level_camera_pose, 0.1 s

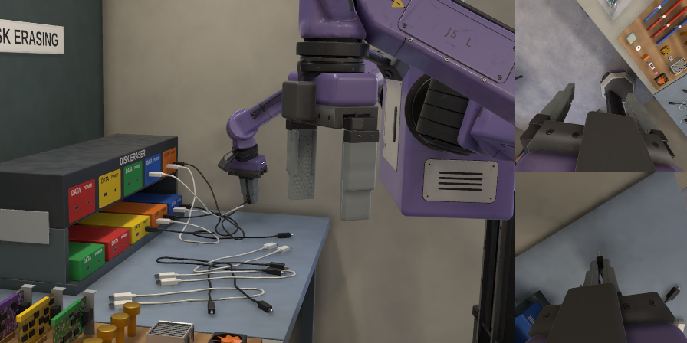R -9 367 1846, 13 96 24, 88 0 -48, 11. L 72 131 674, 0 100 0, -42 0 91, 94. Base. Camera 1292, 0 16 99, 100 -2 0
R498592712513596524588500452011 L518533419500600500458500591094 B500500500

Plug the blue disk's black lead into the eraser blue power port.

R496578710511596525591500459000
